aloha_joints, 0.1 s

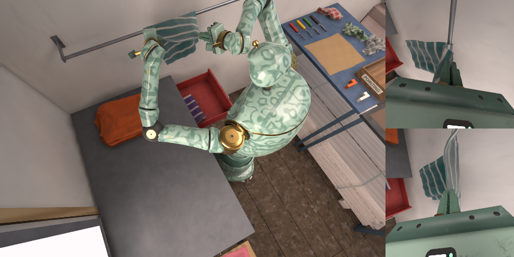R joints 135 16 -79 120 130 -146 72, 414 -45 1360, 89 -13 -43, 42 -6 90, 3. L joints 97 35 -49 97 99 -83 -48, 584 93 1362, 67 -60 -44, 32 -29 90, 3. Torso joints 361. Base. Camera 34 534 1996, 22 -30 -93, -80 -60 1
[1.686, 0.605, -0.862, 1.686, 1.723, -1.441, -0.845, 0.03, 2.354, 0.278, -1.381, 2.099, 2.275, -2.556, 1.261, 0.03, 0.361, 0.000, 0.000, 0.000]

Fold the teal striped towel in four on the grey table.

[1.719, 0.592, -0.880, 1.654, 1.778, -1.490, -0.838, 0.02, 2.472, 0.228, -1.461, 2.034, 2.367, -2.487, 1.286, 0.02, 0.360, 0.000, 0.000, 0.000]
